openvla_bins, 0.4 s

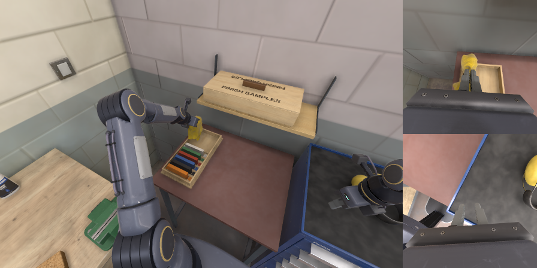R 430 221 521, -2 58 81, 99 -7 7, 24. L -39 -70 943, 34 6 94, 87 35 -34, 3. Base. Camera 775, 0 -71 -70

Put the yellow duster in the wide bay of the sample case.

128 128 128 128 128 128 55 143 158 147 129 102 150 0 128 128 128
